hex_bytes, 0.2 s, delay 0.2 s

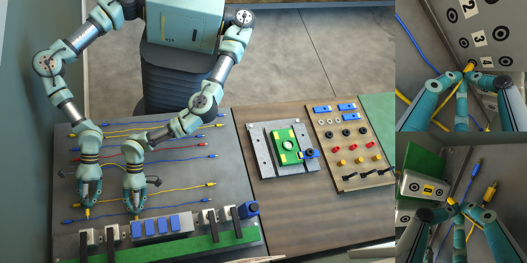R -254 1089 208, -1 53 -85, 1 85 53, 0, tips 0 -9 145, 8 1 149, -7 0 149. L -83 1093 185, 5 56 -82, 20 -81 -54, 2, tips 0 15 144, 6 -2 149, -6 -2 149. Base. Camera 1134, 12 90 43, 99 -13 0

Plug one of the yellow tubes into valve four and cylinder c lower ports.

800800800800800800F988007BF83185383284C7A982A84C818829823800800800F3F8007EF7FE7E68147ED81F80D7EA7FD7FE7FD
